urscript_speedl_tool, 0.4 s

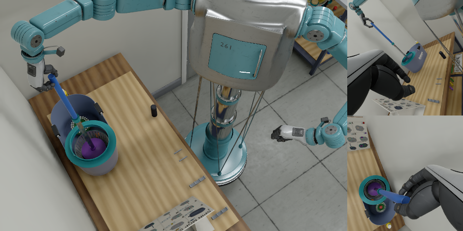R -427 1001 658, 18 89 42, -46 46 -76, 19, tips 15 29 124, 21 62 125, 4 64 124. L 389 1292 562, -32 94 9, 91 34 -23, 2, tips 15 -34 124, 16 -59 125, 6 -44 74. Base. Camera 1775, -1 89 46, 100 2 0

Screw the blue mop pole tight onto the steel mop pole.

speedl(in_tool([-0.006, 0.001, 0.000, 0.15, 0.94, 1.81]), a=5) # right
rq_move(243) # right
set_thumb([0.000, 0.000, 0.000]) # right
set_index([0.000, 0.000, 0.000]) # right
set_middle([0.000, 0.000, 0.000]) # right
speedl(in_tool([0.000, 0.000, 0.000, 0.00, 0.00, 0.00]), a=5) # left
rq_move(249) # left
set_thumb([0.000, 0.000, 0.000]) # left
set_index([0.000, 0.000, 0.000]) # left
set_middle([0.000, 0.000, 0.000]) # left
set_base([0.000, 0.000, 0.000])
